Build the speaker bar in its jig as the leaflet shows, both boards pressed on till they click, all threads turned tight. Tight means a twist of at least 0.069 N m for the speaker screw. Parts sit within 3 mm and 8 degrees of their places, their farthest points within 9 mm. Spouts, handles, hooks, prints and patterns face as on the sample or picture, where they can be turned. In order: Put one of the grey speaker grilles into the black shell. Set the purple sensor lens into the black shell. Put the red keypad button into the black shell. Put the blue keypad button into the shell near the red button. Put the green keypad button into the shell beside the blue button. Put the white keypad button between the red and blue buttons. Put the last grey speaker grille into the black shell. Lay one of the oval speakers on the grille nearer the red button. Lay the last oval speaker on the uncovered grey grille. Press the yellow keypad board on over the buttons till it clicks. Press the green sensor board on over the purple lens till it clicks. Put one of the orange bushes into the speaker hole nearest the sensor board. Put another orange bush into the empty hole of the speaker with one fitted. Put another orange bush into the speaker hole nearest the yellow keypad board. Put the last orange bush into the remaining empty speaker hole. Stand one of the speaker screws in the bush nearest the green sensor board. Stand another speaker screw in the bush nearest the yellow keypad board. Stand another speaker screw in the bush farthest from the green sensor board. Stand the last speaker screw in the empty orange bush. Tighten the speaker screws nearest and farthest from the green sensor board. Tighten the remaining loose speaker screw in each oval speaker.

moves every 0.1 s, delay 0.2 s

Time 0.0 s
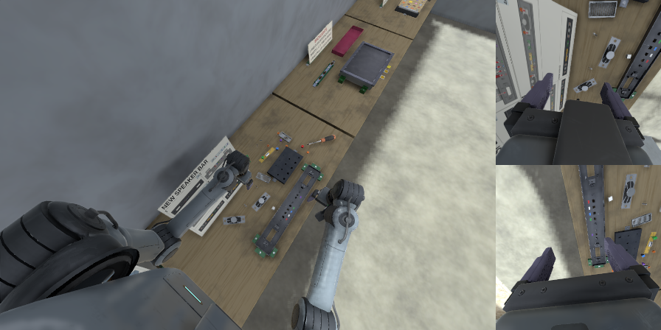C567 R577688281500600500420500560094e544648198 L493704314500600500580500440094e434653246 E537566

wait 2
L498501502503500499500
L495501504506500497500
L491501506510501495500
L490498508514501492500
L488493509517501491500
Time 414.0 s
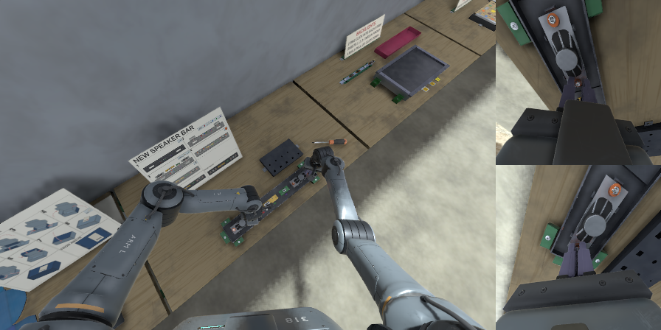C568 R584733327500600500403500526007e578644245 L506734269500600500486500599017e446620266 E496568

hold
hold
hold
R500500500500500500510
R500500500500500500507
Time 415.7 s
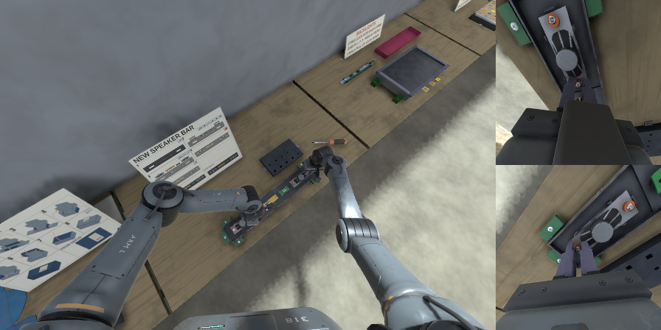C568 R584733328501600500402501483014e582642247 L506734269500600500486500599017e446620266 E496568

hold
R499500499
hold
hold
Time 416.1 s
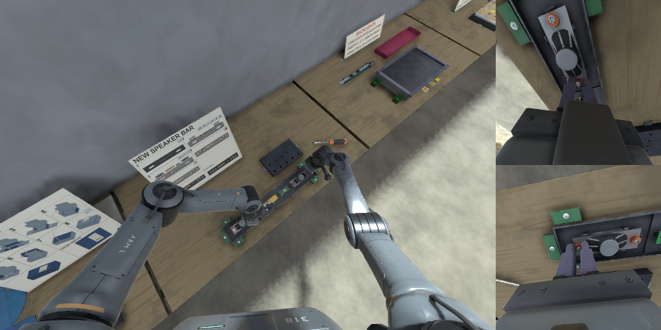C568 R585733327501600500422501438014e586639250 L506734269500600500486500599017e446620266 E496568

R500501500500500500486
hold
R500500500
hold
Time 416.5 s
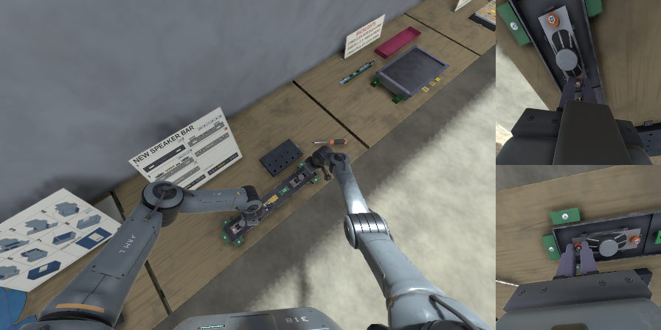C568 R584733327501600500422501438014e586639249 L506734269500600500486500599017e446620266 E496568

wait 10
R500499500500501500500
R500499500500505500500
R500499501500509500500
R500499501500510500500
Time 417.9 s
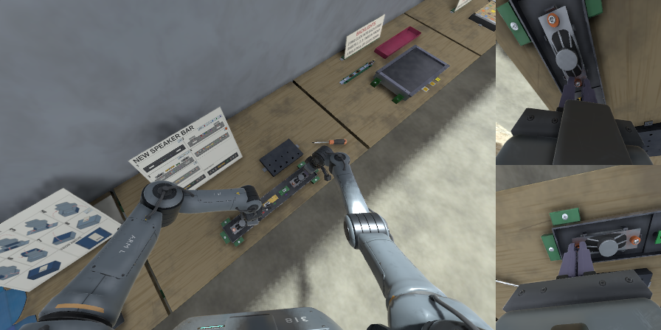C568 R584733327501600500421501438008e586639249 L506734269500600500486500599017e446620266 E496568

R500499501500508500500
R500499500500505501500
R500500500500504500500
R500500500500504500500
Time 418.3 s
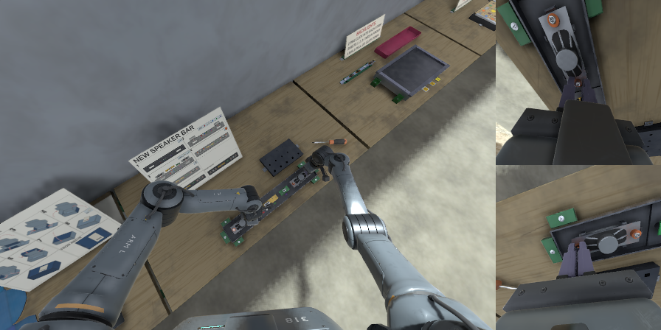C568 R584733327501600500415501448008e585640249 L506734269500600500486500599017e446620266 E496568

R500500500500506500500
R500500500500508500500
R500500500500507500500
R500500500500505500500
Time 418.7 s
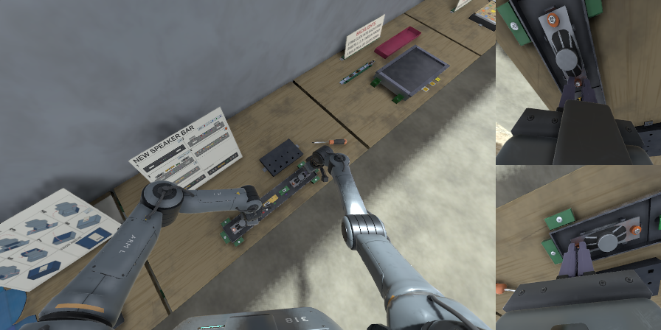C568 R584733327500600500411500455007e585640248 L506734269500600500486500599017e446620266 E496568

R500500500500504500500
R500500500500503500500
R500500500500505500500
R500500500500509500500
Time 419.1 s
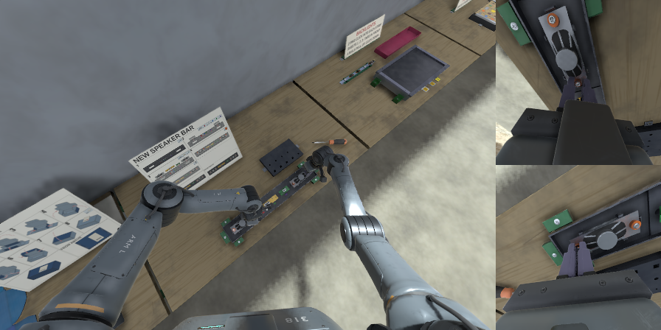C568 R584733327500600500407500463008e584641248 L506734269500600500486500599017e446620266 E496568

R500500500500510500500
R500500500500509500500
R500500500500506500500
R500500500500504500500
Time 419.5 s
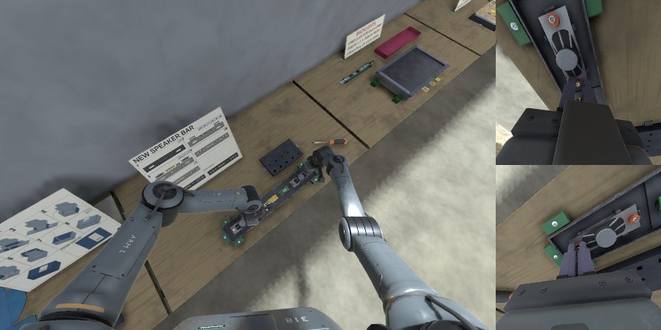C568 R584733327500600500404500473008e583642247 L506734269500600500486500599017e446620266 E496568

R500500500500504500500
R500500500500505500500
R500500500500507500500
R500500500500509500500
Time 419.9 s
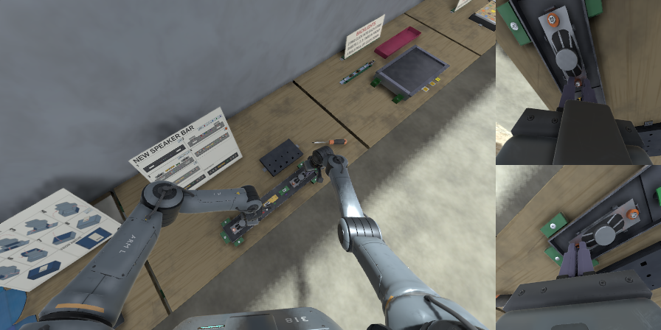C568 R584733327500600500402500481007e583642247 L506734269500600500486500599017e446620266 E496568

R500500500500510500500
R500500500500511500500
R500500500500511500500
R500500500500511500500
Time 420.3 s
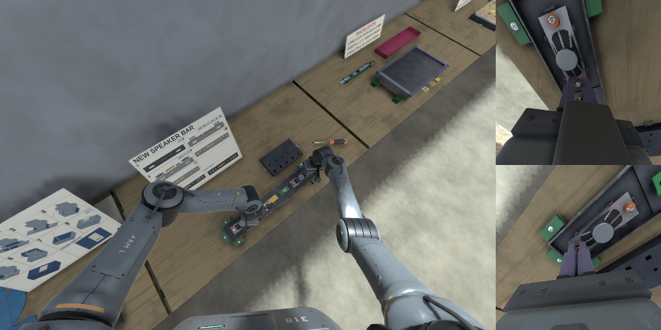C568 R584733327500600500400500493007e581643246 L506734269500600500486500599017e446620266 E496568

R500500500500511500500
R500500500500510500500
R500500500500510500500
R500500500500511500500
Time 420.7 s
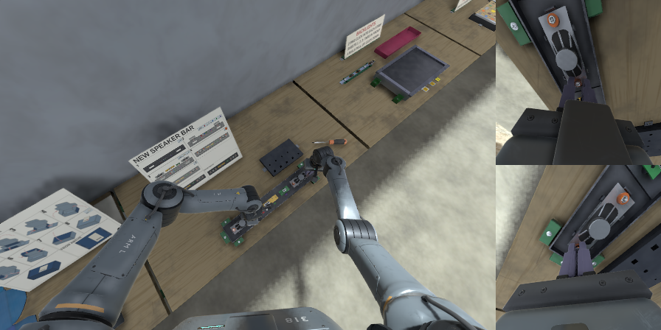C568 R584733327500600500401500510007e580643245 L506734269500600500486500599017e446620266 E496568

R500500500500509500500
R500500500500497500500
hold
hold
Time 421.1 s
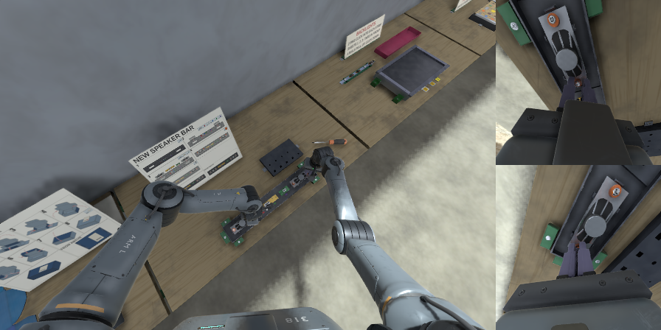C568 R584733327501600500403501524007e579644245 L506734269500600500486500599017e446620266 E496568

hold
hold
R500500500500500500510
R500500500500500500508
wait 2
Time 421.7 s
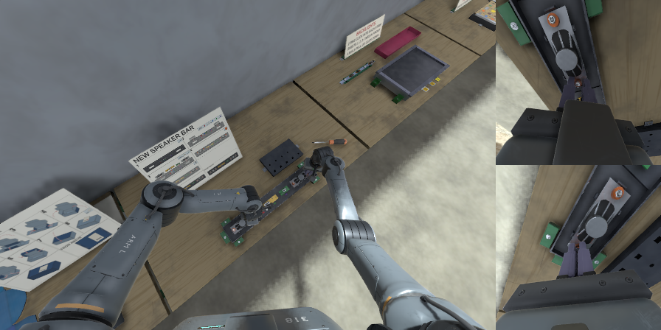C568 R584733327501600500402501519007e579644245 L506734269500600500486500599017e446620266 E496568

hold
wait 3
L500499500500479500500
L500499500500457500500
L498500500500450500500
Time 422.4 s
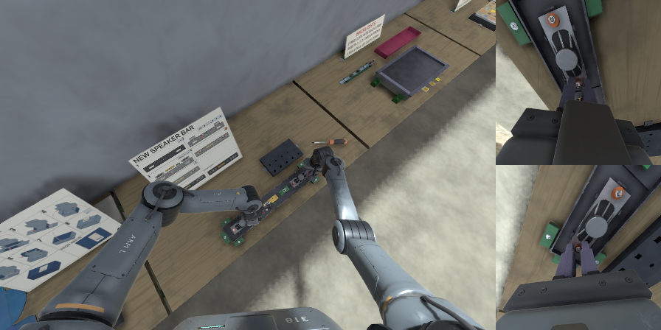C568 R584733327501600500402501519015e579644245 L506734269500600500486500599017e446620266 E496568

L499500500500450500500
L500500500500450500500
L500500500500453500500
L500500500500471500500
